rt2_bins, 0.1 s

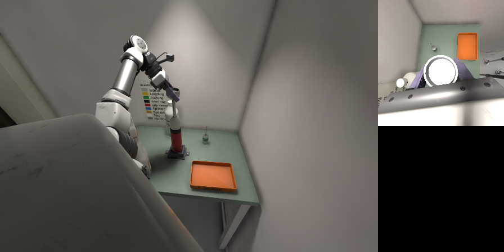R 566 498 1266, 48 -34 -81, -57 -82 0, 62. Base. Head 46 35. Camera 231 63 1480, 57 59 -57, 72 -69 0

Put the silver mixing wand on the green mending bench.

0 128 129 128 127 128 154 131 128 128 128 128 128
